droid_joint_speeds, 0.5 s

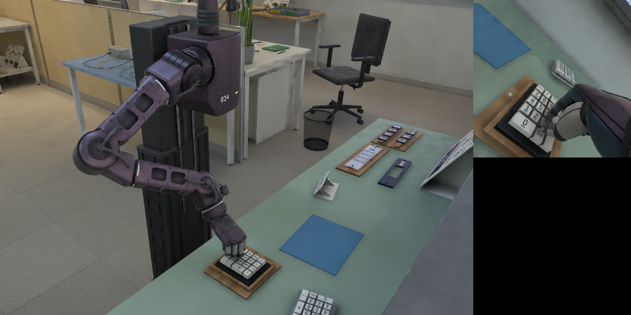R joints -17 71 -34 128 -3 -54 83, 319 -283 808, 4 -1 -100, 99 -15 4, 0, tips 13 30 105, 13 49 106, 5 37 62, -8 33 55, -18 33 50. Torso joints 712. Base. Camera 735 -940 1502, -47 75 -47, 85 53 1

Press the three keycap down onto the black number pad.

[0.00, -0.07, 0.02, 0.02, -0.01, -0.14, 0.05, 1.00, 0.000, 0.000, 0.000, 0.000, 0.000, 0.000, 0.000, 0.000, 0.000, 0.000, 0.000, 0.000, 0.000, 0.000, 0.000, 0.000, 0.000, 0.000, 0.000]
